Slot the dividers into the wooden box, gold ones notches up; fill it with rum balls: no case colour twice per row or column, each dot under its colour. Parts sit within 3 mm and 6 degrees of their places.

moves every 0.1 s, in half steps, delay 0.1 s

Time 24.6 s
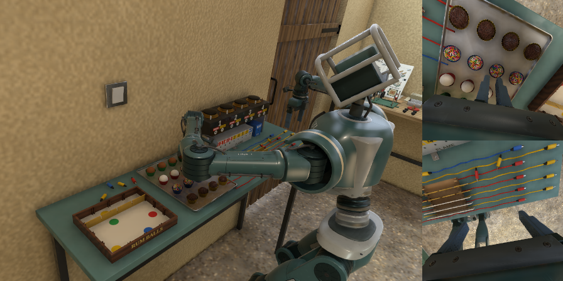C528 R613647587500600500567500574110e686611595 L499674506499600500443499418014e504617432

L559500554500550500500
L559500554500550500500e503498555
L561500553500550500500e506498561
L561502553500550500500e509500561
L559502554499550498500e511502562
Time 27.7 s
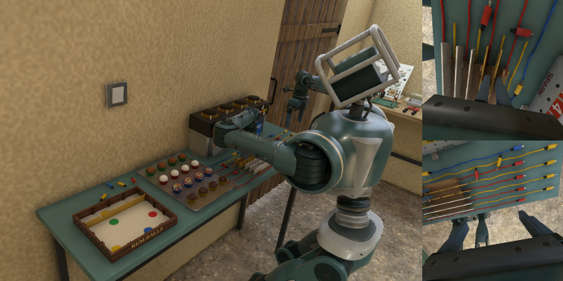C528 R613647587500600500567500574110e686611595 L557686559499600500426499567014e527624491

L500500500500500500494
hold
hold
L500500500500500500497
hold
hold
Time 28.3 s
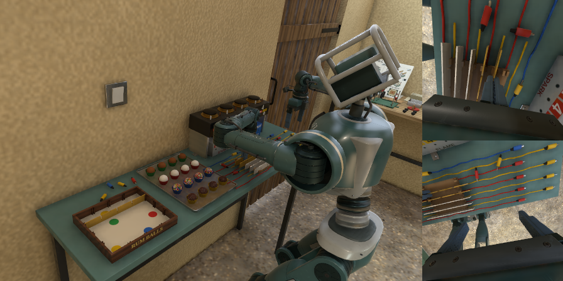C528 R613647587500600500567500574110e686611595 L557686559499600500426499567002e527624491

L500490500
L500472500500500500497
L492448490500498500500
L482430476500494500500
L463436449500488500500e458464452
Re500496500 L441462416500482500500e438474420
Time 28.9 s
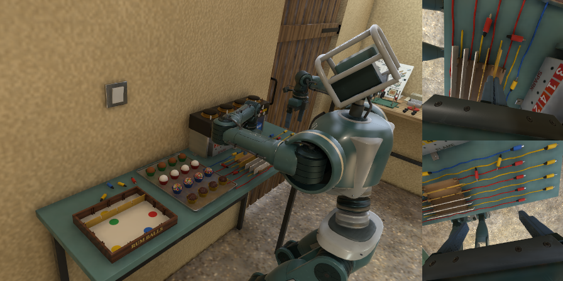C528 R613647587500600500567500574110e686611595 L556676557499600500425499566002e524619489

L425486395500474500500
L419498389500470500500
L419498389500464500500
L419502389500458500500e459496372
L417502395500454500500
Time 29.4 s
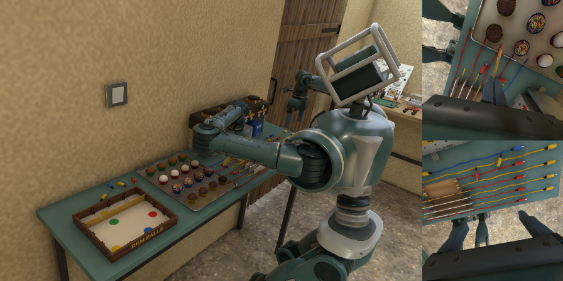C528 R613647587500600500567500574110e686610595 L537671531499600501411499546002e508616461

L420502400497450499500
L425502409497448499500
L431502419500448500500
L436500428501448502500
L441500434500448500500
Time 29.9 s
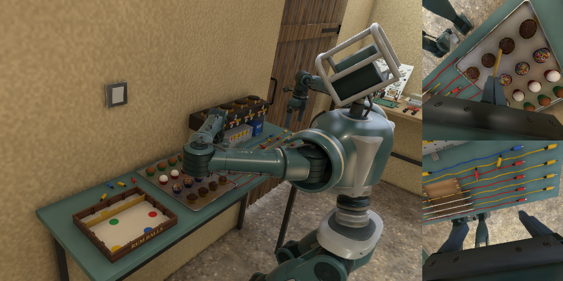C528 R613647587500600500567500574110e686610595 L516671505499600501400499501002e505616430

L444500439500448500500
L445500446500448500500e512490443
L448500451499448503500e513494457
L452500453499448503500e512496459
L455502456500448500500
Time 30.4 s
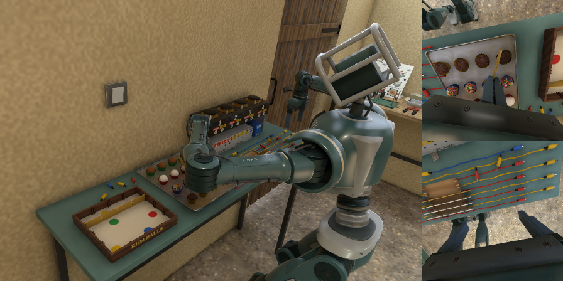C528 R613647587500600500567500574110e686610595 L501671489498600501411498454002e508615414

L456500460500448500500
L457500462501448502500
L458500466501448502500
L461500467501448502500
L462498468500448500500
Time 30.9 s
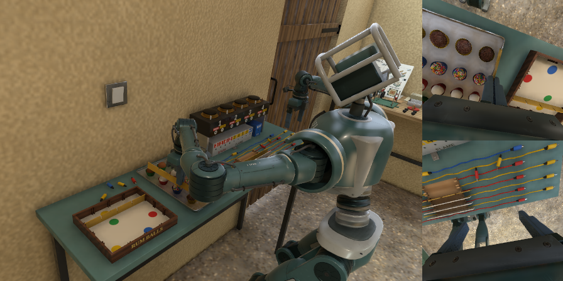C528 R613647587500600500567500574110e686610595 L490671478497600500444498417002e511615406

L460498469500448500500
L460500469501448502500
L462500468501448502500
L462500468501448502500
L462500468501448502500
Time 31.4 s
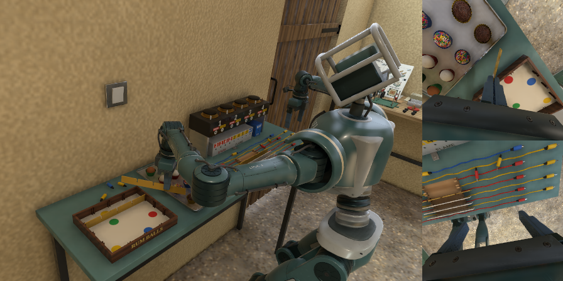C528 R613647587500600500567500574110e686610595 L479671470496600499489498401002e513615402

L462500468500448500500
L463500470500448500500
L463500470501448502500
L462500468501450502500e501494497
L462500468501450502500e499494498
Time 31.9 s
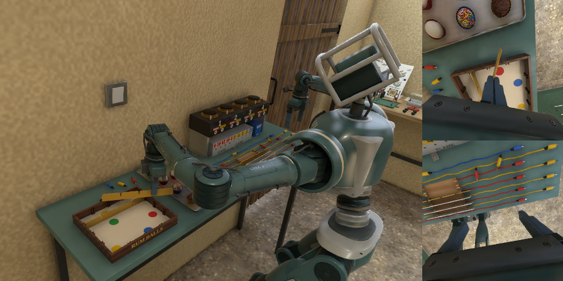C528 R613647587500600500567500574110e686610595 L469671461496600497538499407002e513616400

L464502472501450502500e498496501
L468506474500454500500
L474514482500468500500
L488530491500484500500
L496530497
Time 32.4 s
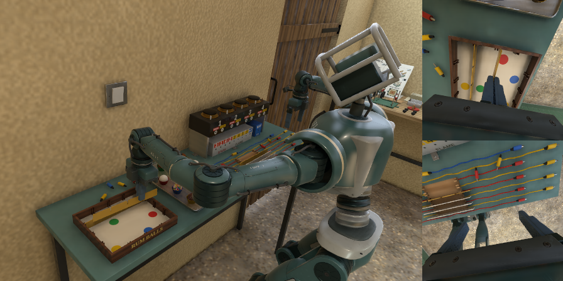C528 R613647587500600500567500574110e686610595 L460673454497600497572500431002e513615401

L499516498
L500504500
hold
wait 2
L500502500
L498506501
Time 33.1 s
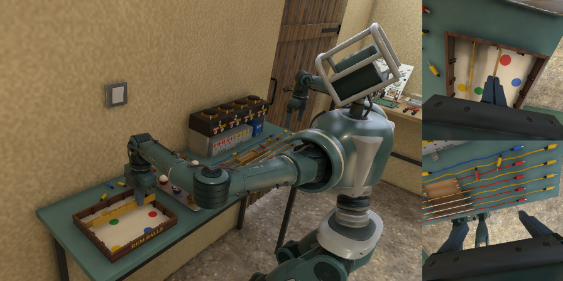C528 R613647587500600500567500574110e686610595 L460677453497600496573500432002e513616401

L497510499
L500512500
L500510500
L501508502
L501506502
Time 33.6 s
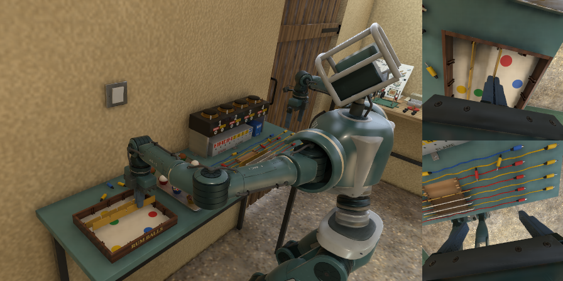C528 R613647587500600500567500574110e686610595 L459679453497600496573500432002e513617401

L502504504
L502506504
L502508504502500499500
L501510502504500498500
L500508500503500496500
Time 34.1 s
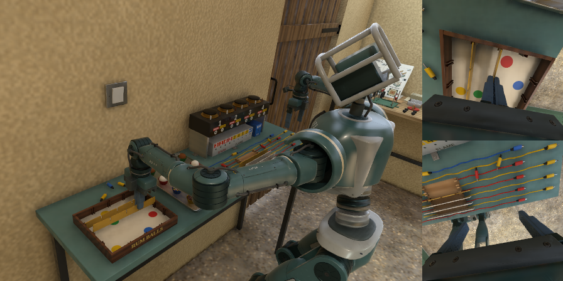C528 R613647587500600500567500574110e686610595 L459681454497600497574500432001e513617401

L500508500503500496500
L500506500
L500506500502500499500
L500508500
L500510500
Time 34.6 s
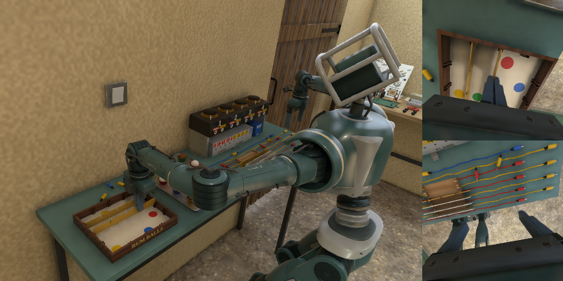C528 R613647587500600500567500574110e686610595 L459683454499600499573500432001e513618402

L500510500
L500508500
L500508500
L500510500
L500510500
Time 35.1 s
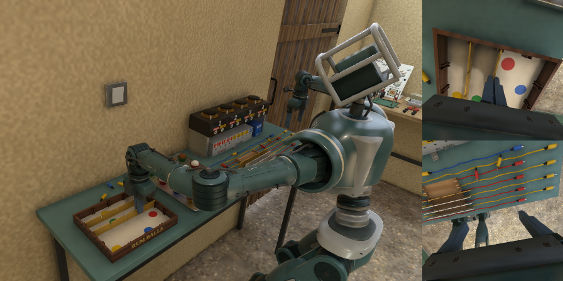C528 R613647587500600500567500574110e686610595 L459685454499600499573500432001e513618402

L500508500
hold
hold
L500502500
hold
hold
hold
L500500500
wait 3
L500500500500500500513
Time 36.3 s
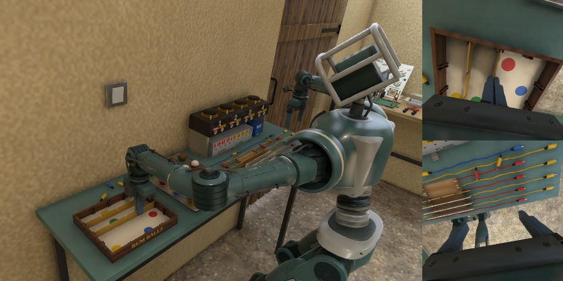C528 R613647587500600500567500574110e686610595 L460686454499600499573500432001e513619402

hold
hold
hold
L500496500
L500484500
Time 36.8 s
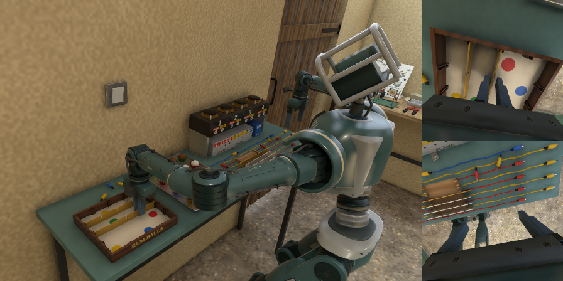C528 R613647587500600500567500574110e686610595 L460686454499600499573500432014e513619402

L502468504500502500500
L515454515500514500500
L532448530500528500500
L546460543500540500500
L554480553500548500500
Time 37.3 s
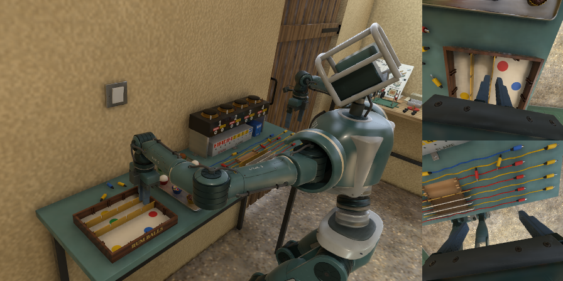C528 R613647587500600500567500574110e686610595 L464676458499600499563500423014e513617401

L557494558500550500500
L558500557500550500500
L558500557499550498500
L558500555499550498500e488498525
L558500555500552500500e488494527
